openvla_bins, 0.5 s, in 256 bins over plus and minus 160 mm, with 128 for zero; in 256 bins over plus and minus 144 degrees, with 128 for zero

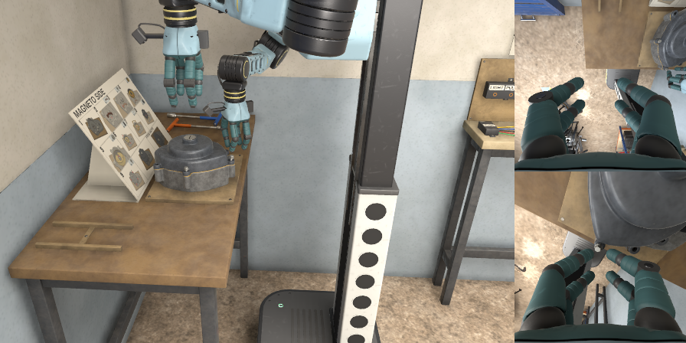R -62 -79 1296, 0 88 48, -42 -43 80, 16, tips 19 -16 131, 19 16 131, -19 16 131, -19 -16 131. L -139 -151 886, 0 88 48, 6 -48 87, 44, tips 19 31 131, 19 -30 131, -19 -31 131, -19 30 131. Base. Camera 1520, 0 -88 -47

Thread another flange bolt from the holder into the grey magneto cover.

133 141 130 128 138 133 41 128 128 128 128 128 128 128 128 128 128 128 128 128 128 128 128 128 128 102 128 128 128 128 128 128 128 128 128 128 128 128 128 128 128
